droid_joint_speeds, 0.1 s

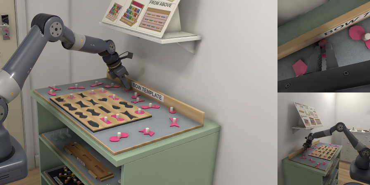R joints -15 52 54 -16 47 32, 735 129 34, 49 -8 -87, -16 -99 0, 11. Torso joints 346. Base. Camera -185 -1150 568, 58 74 -34, 80 -60 5

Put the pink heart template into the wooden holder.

[0.08, -0.28, 0.28, 0.29, -0.11, -0.63, 0.93, 0.000, 0.000, 0.000, 0.00]
